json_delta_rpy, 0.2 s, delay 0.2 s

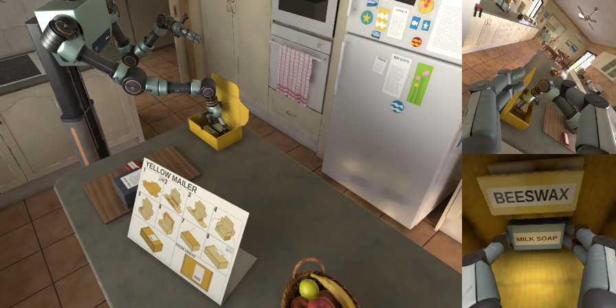R 652 -126 27, 13 12 -98, -67 74 0, 69, tips 0 -46 145, 12 40 146, -12 40 146. L 540 116 392, 72 -68 -11, -50 -63 60, 42, tips 0 30 145, 12 -29 147, -12 -29 146. Base. Camera 817 -1467 942, -7 78 -63, 100 5 -4

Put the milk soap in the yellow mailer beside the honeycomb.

{"right": {"position": {"x": -0.3, "y": -0.1, "z": -0.5}, "grip": 0.53, "thumb": {"thumb_x": 0.0, "thumb_y": -18.3, "thumb_z": 1.7}, "index": {"index_x": 0.0, "index_y": 16.0, "index_z": 1.8}, "middle": {"middle_x": 0.0, "middle_y": 16.0, "middle_z": 1.8}}}
